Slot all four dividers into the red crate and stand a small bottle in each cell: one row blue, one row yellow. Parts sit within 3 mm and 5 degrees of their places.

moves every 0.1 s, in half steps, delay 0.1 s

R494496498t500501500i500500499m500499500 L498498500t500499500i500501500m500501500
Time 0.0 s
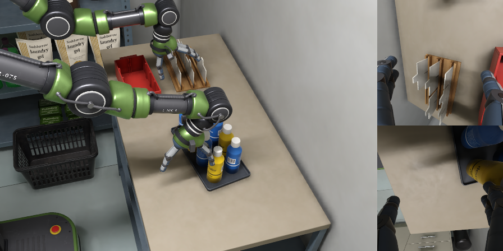C545 R503755465500600500597500525126t500425646i512574647m488574647e442669448 L496749574546588512415548478126t500575645i512426647m488426647e401686549

R495502486500502498500t500509500i500491500m500491500 L495498516502488498500t500491500i500509500m500509500
R496512468502506496500t500512500i500488500m500488500 L491498545502470492500t500488500i500512500m500512500
R497526446502510492500t500511500i500488500m500489500 L479498583503444488500t500489500i500511500m500511500
R498534426503514486500t500504500i500499500m500501500 L465500616503422482500t500489500i500511500m500511500
R495538416503516480500t500508501i500493501m500494501 L450500637503404480500t500489500i500511500m500511500
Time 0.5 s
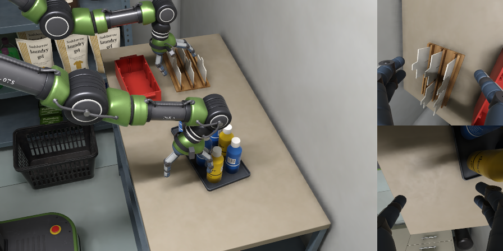C545 R504759458504600501598496520107t500437646i512561647m488562647e438675443 L494749586546585526427553458106t500562646i512439647m488439647e397688552

R491538410505518476500t500503500i500496500m500497500 L436500644501396478500t500489500i500511500m500511500
R487530417504516472500t500503499i500496499m500497499 L424500639497392478500t500489500i500511500m500511500
R484520429504514470500t500500499i500499499m500498499 L414500631495390478500t500489500i500511500m500511500
R481504447502510468500t500509501i500494501m500495501 L405502618491390479500t500489500i500511500m500511500
R480492461502506468500t500499500i500500501m500499500 L400504606489390479500t500489500i500511500m500512500
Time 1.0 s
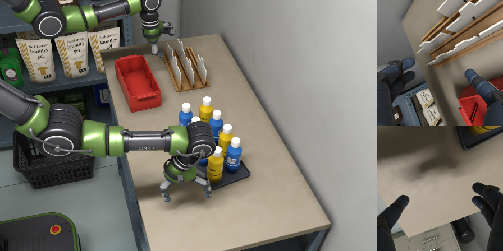C545 R503765441524597503597476509098t500442646i512557647m488558647e421693432 L477749615526580554487558420072t500545646i512456647m488456647e388693559

R476478473502504466500t500499500i500501500 L395506594487392479500t500489500i500512500m500512500
R473466484502502464500 L393508580483392479500t500488500i500512500m500512500
R467452492502500464500 L392510569481394477500t500488500i500512500m500512500
R464442498502498464500 L393512556477394475500t500487500i500512500m500512500
R458432500504498464500 L398510544474394473500t500495499i500504499m500504499
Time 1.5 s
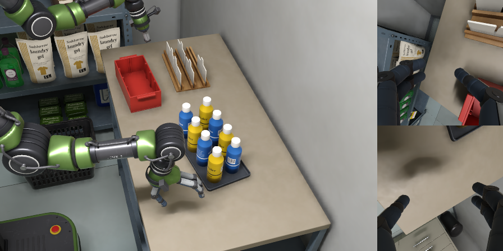C545 R498758438548588504588452507099t500442646i512558647m488558647e400705429 L455752633496585552558544432039t500528646i512473647m488473647e377698563

R452424503504498464500 L404510534472396474500t500486495i500512497m500511497
R446416503504498464500 L411508525470396472500t500496499i500503499m500503499
R440410504502496464500 L419506517466398470500t500488497i500509498m500509498
R436410502502496466500 L429502512466400466500t500504502i500498501m500498501
R438416500502498470500 L436498508464402464500t500496500i500504500m500504500
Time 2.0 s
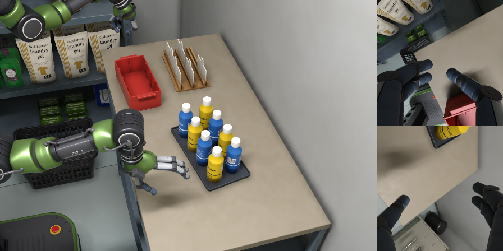C545 R487740439569572507572431507100t500442646i512558647m488558647e378710428 L436754638487597522598517487018t500517643i512481645m488482645e367701564

R444428497503498476500 L450496505466414466500t500506502i500497501m500497501
R454442495503500482500 L464494504472432474500i500498501m500498501
R468460494501500488500 L480494501483456481500
L490496499491478490500
R494492496500500496500
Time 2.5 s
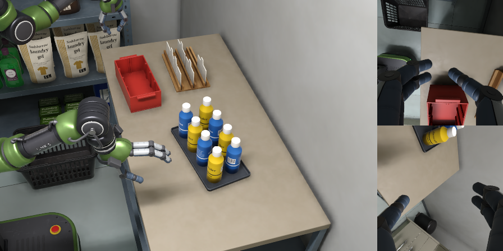C545 R478728438578563508562422506100t500441646i512558647m488558647e366711427 L429753638500600500595500531026t500522645i512479646m488479646e361704563

hold
L498498498
hold
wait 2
R496498498 L496496496
hold
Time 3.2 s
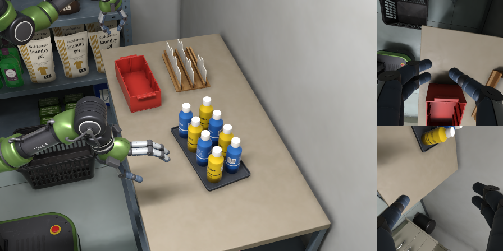C545 R478728438578562508562422507100t500441646i512558647m488558647e365711427 L429753638500600500595500532027t500522645i512479646m488479646e361704563

hold
R498500496
hold
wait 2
B501499500
B507496499
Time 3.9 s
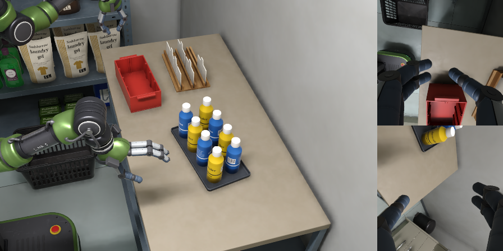C545 R478728438578562508562422507100t500441646i512558647m488558647e365711427 L429753638500600500595500532027t500522645i512479646m488479646e361704563

B517489498
B529481497
B538475496
B546471495
B551467495
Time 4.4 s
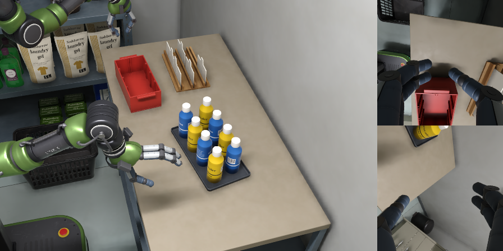C545 R492727431578562507561421506100t500441646i512558647m488558647e383711420 L445753632501600500595499531027t500522645i512479646m488479646e380704556

B552466495
B550467494
B546470494
B540474496
B531480497
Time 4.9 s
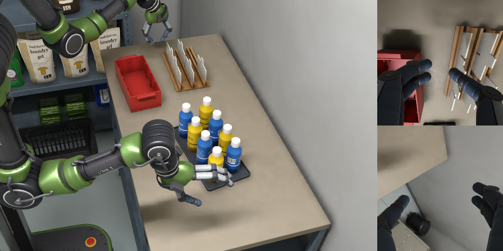C545 R522728417578562506562422505100t500441646i512558647m488558647e411711409 L479753619500600500596500529027t500522645i512479646m488479646e410704545

B521486498
B510493499
hold
hold
hold
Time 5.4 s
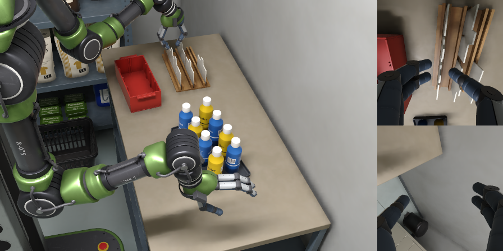C545 R530728413578562506562422504100t500441646i512558647m488558647e416711406 L488753615500600500596500528027t500522645i512479646m488479646e417704542

hold
hold
hold
hold
hold
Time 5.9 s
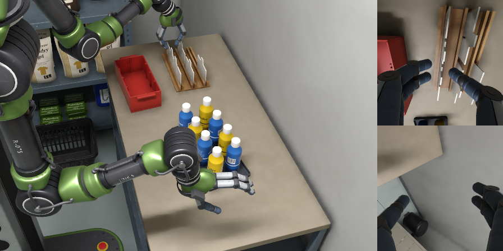C545 R531728414578562506562422504100t500441646i512558647m488558647e417711406 L489753615500600500596500528027t500522645i512479646m488479646e417704543

hold
hold
hold
hold
L509524487500502500500t500496500i500505500m500505500
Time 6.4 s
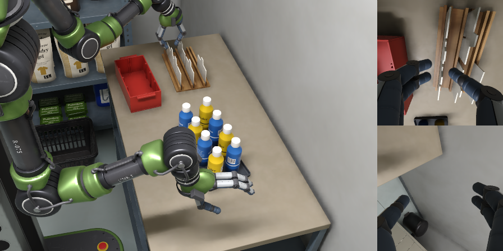C545 R530728414578562506562422504100t500441646i512558647m488558647e417711406 L488753615500600500596500528027t500522645i512479646m488479646e417704543

L517550479
L515566477t500496500
L507562486500502500500t500496500i500505500m500505500
L502552494t500496500i500505500m500505500
L498540498t500496500i500505500m500505500
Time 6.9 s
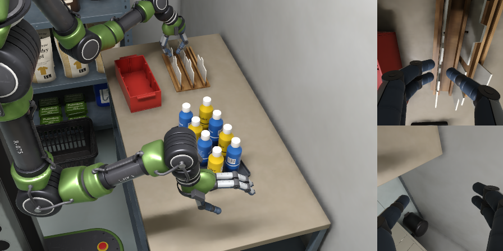C545 R530728414578562506562422504100t500441646i512558647m488558647e417711406 L490763612500600500596500527016t500517645i512485647m488485647e418704542

L498524498t500496500i500505500m500505500
Lt500496500i500505500m500505500
Lt500496500i500505500m500505500
Lt500496500i500505500m500505500
Lt500496500i500505500m500505500
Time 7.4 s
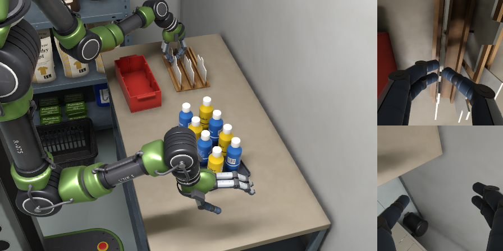C545 R530728414578562506562422504100t500441646i512558647m488558647e417711406 L490768612500600500596500527003t500511645i512492647m488492647e418704542

L498492498t500499500i500502500m500502500
L498472500t500497499i500502499m500502499
L498444498t500494497i500504497m500504497
L492408492500498500500t500491496i500506497m500506497
L479384481500496500500t500492496
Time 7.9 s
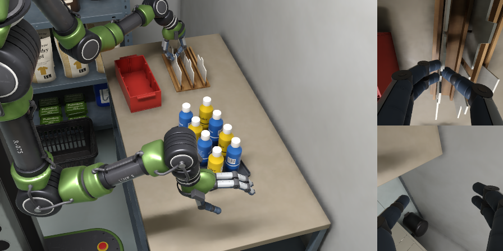C545 R530728414578562505562422504100t500441646i512558647m488558647e417711406 L490762612500600500596500527000t500510645i512493646m488493646e417704541

L449388457500496500500t500492497i500506498m500507498
L420410433500494500500m500507497
L395450412500492502500
L384480403500492502500
L382502401498492502500
